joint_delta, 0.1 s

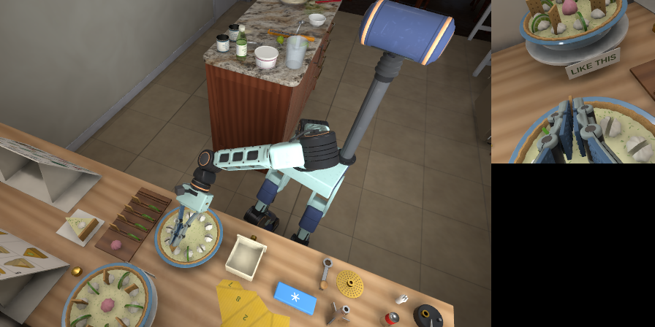R joints -29 51 -72 120 120 66 68, 624 -154 101, 80 9 -60, 11 -99 0, 3. Torso joints 301. Base. Camera 806 234 979, -51 -35 -78, -60 80 3

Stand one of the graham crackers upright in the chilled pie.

R506508512503513501489497 B500500500
